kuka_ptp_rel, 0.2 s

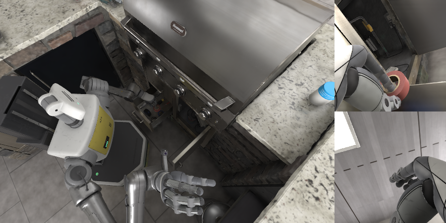R joints 67 61 -20 131 147 73 -92, 593 -243 970, 91 -3 42, -41 -30 86, 104, tips 9 -10 133, 25 112 135, 7 113 135, -11 113 131. L joints -43 35 -3 139 32 -32 0, 325 350 190, 31 -17 -93, -91 21 -34, 1, tips 16 -38 134, 18 -60 136, 7 -49 67, -11 -46 60. Torso joints 310. Camera 523 -249 1395, -6 42 -90, 100 6 -4

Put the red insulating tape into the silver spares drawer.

L: PTP_REL {A1 1.25, A2 3.55, A3 -0.86, A4 -2.23, A5 -0.50, A6 -4.36, A7 -0.23}
L: GRIP(0.0)
